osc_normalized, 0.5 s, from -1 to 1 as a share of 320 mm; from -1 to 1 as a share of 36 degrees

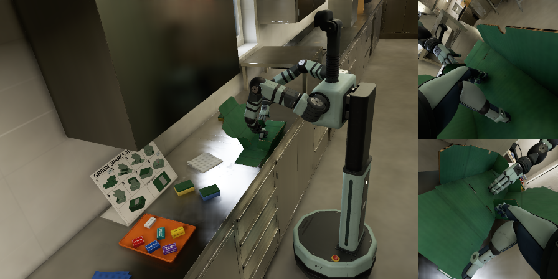R 525 -119 927, 0 1 -100, -15 99 1, 81, tips 13 -32 89, 18 110 89, 4 111 91, -11 111 87. L 439 85 912, 1 -3 -100, -14 99 -3, 81, tips 13 12 102, 18 -91 104, 4 -92 104, -10 -92 101. Base. Camera -508 1666 1975, 58 -66 -48, -79 -59 -14

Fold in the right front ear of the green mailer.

[0.002, 0.002, -0.001, 0.000, 0.000, 0.000, -1.00, 0.000, 0.000, 0.000, 0.000, 0.000, 0.000, 0.000, 0.000, 0.000, 0.000, 0.000, 0.000, 0.000, 0.000, 0.000, 0.000, 0.000, 0.000, -0.88, -0.001, -0.005, 0.000, 0.000, 0.000, 0.000, -0.002, 0.004, 0.000, 0.000, 0.000, 0.000, 0.000, 0.000, 0.000]
